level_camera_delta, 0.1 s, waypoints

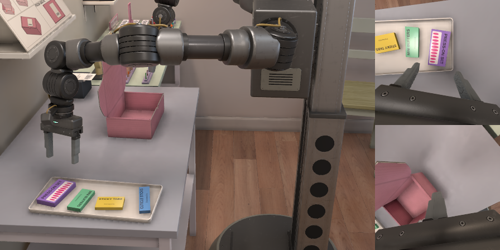R -148 649 1813, -25 96 -14, 56 26 79, 0. L -366 692 1217, -7 99 -15, -90 0 43, 78. Base. Camera 798, -1 44 90, 100 2 0

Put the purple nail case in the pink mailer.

R500501499500500500500 L489501485500492501500 B500500500
